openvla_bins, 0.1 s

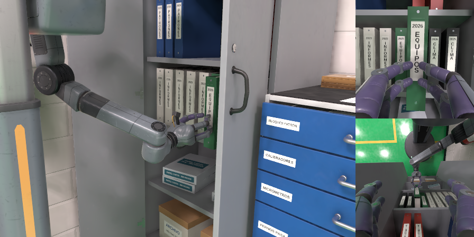R -23 -455 953, -1 97 23, -68 -18 72, 151, tips 22 -87 176, 22 87 176, -22 87 176, -22 -87 176. L 105 12 1222, 70 -34 63, 70 17 -69, 11, tips 22 17 174, 22 -13 174, -22 -14 174, -22 17 174. Camera 1164, 1 -97 -23

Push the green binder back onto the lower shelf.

128 128 128 128 128 128 255 128 128 128 128 128 128 128 128 128 128 128 128 128 128 128 128 128 128 35 128 128 128 128 128 129 128 128 129 128 128 128
